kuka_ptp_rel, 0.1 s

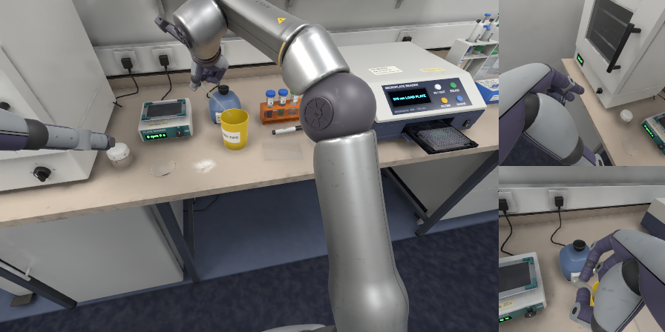R joints -17 36 51 137 -63 -103, 669 -130 226, 31 32 -89, 66 -75 -4, 0, tips 18 38 114, 24 61 114, 6 32 80, -11 28 71. L joints -83 -3 110 -55 107 164, 286 100 390, 67 -28 -68, -31 -95 9, 106, tips 17 12 136, 28 -115 137, 5 -116 138, -18 -116 134. Camera 45 -30 546, 65 -26 -72, -37 -93 0

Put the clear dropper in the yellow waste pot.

R: PTP_REL {A1 1.00, A2 0.27, A3 -0.71, A4 1.29, A5 2.33, A6 1.89}
